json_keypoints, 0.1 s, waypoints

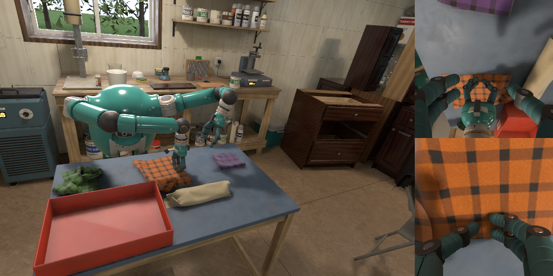R 443 203 17, 0 -1 -100, -99 -11 0, 13, tips 0 -15 143, 12 16 145, -12 16 145. L 448 345 164, 1 -37 -93, 100 2 0, 67, tips 0 43 146, 12 -41 147, -12 -41 147. Base. Camera 1330 -113 689, -79 40 -46, 40 91 11
{"right": {"points": [443.1, 204.7, 136.6, 459.5, 205.2, 16.6, 426.3, 201.6, 16.7], "thumb": [0.0, -14.7, 143.2], "index": [11.5, 15.9, 145.1], "middle": [-11.5, 15.8, 144.7]}, "left": {"points": [446.7, 388.7, 275.3, 490.9, 345.5, 163.7, 404.1, 343.6, 163.8], "thumb": [0.0, 42.7, 145.9], "index": [11.5, -41.4, 146.8], "middle": [-11.5, -41.1, 147.0]}, "base": [0.0, 0.0, 0.000]}

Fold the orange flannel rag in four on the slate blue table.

{"right": {"points": [443.1, 204.8, 136.3, 452.9, 204.5, 16.3, 433.0, 202.4, 16.3], "thumb": [0.0, 0.2, 136.5], "index": [11.5, 3.8, 140.5], "middle": [-11.5, 4.1, 140.7]}, "left": {"points": [446.4, 387.2, 275.8, 491.2, 345.8, 163.8, 404.4, 343.8, 163.4], "thumb": [0.0, 43.0, 145.9], "index": [11.5, -41.7, 146.8], "middle": [-11.5, -41.5, 147.0]}, "base": [0.0, -0.3, 0.000]}
